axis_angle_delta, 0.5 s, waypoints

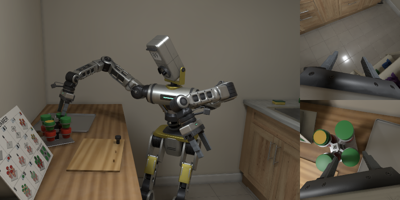R 378 -569 157, 28 -19 -94, -56 -83 0, 74. L 572 298 179, 11 58 -81, 98 -19 0, 72. Base. Camera 1516 439 607, -90 -36 -24, -38 92 4

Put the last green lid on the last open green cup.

right position: -3.9 -5.8 3.2; rotation: -0.01 -0.01 -1.00 10.5
left position: 0.0 0.0 0.0
base: 0.0 0.0 0.0
